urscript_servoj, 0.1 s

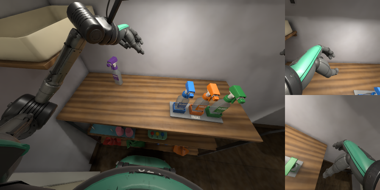R joints 68 88 -39 97 80 -77 18, 489 -498 351, 0 0 -100, 99 -17 0, 96, tips 15 -12 123, 21 106 124, 4 106 125, -13 107 122, -28 104 102. L joints 54 37 -32 125 38 -81 82, 531 64 356, 29 -61 -74, -95 -28 -14, 42, tips 15 -18 124, 24 -75 126, 6 -75 125, -10 -40 66, -21 -39 59. Torso joints 257. Base. Camera 127 9 544, 62 8 -78, 11 -99 -1
servoj([1.1845, 1.5289, -0.6861, 1.6857, 1.3989, -1.3449, 0.3096]) # right
rq_move(0) # right
set_thumb([0.015, -0.012, 0.123]) # right
set_index([0.021, 0.106, 0.124]) # right
set_middle([0.004, 0.106, 0.125]) # right
set_ring([-0.013, 0.107, 0.122]) # right
set_little([-0.028, 0.104, 0.102]) # right
servoj([0.9386, 0.6411, -0.5582, 2.1741, 0.6546, -1.4125, 1.4295]) # left
rq_move(143) # left
set_thumb([0.015, -0.018, 0.124]) # left
set_index([0.024, -0.075, 0.126]) # left
set_middle([0.006, -0.075, 0.125]) # left
set_ring([-0.010, -0.040, 0.066]) # left
set_little([-0.021, -0.039, 0.059]) # left
set_torso([0.257])
set_base([0.000, 0.000, 0.0000])

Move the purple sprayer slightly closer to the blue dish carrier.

servoj([1.1844, 1.5275, -0.6863, 1.6840, 1.3974, -1.3450, 0.3087]) # right
servoj([0.9028, 0.6823, -0.5558, 2.1677, 0.4773, -1.5366, 1.5939]) # left
set_index([0.024, -0.076, 0.126]) # left
set_ring([-0.010, -0.041, 0.066]) # left
set_little([-0.022, -0.039, 0.059]) # left
set_base([0.000, 0.000, 0.0002])
